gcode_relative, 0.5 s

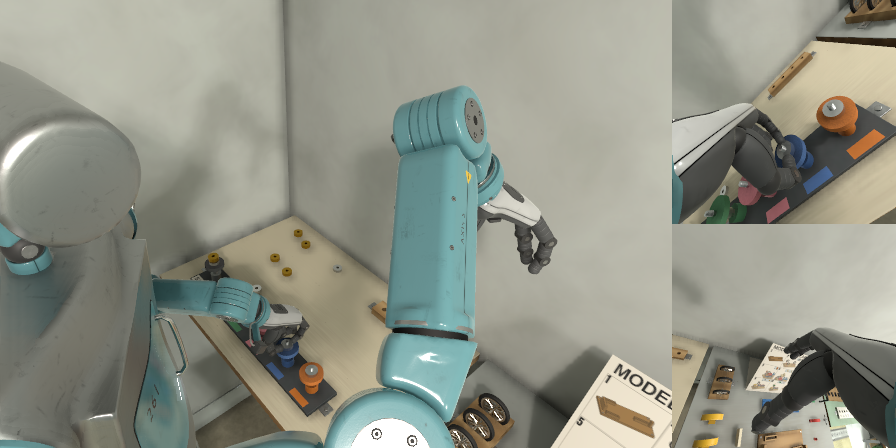R 552 -30 1295, 0 0 -100, 100 0 0, 96, tips 15 -12 123, 21 106 124, 4 106 125. L 324 248 861, 0 0 -100, -88 -47 0, 10, tips 18 -29 107, 18 -64 108, 7 -44 63. Base. Camera 261 -415 1670, 19 79 -59, 98 -22 3

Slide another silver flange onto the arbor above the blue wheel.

T2 G91 G1 X5.3 Y8.3 Z21.5 A0.0 B0.0 C-0.9 S17.3
T2 M100 (thumb) -0.6 6.2 1.1
T2 M100 (index) -0.9 -7.8 0.8
T2 M100 (middle) 0.0 0.6 2.0
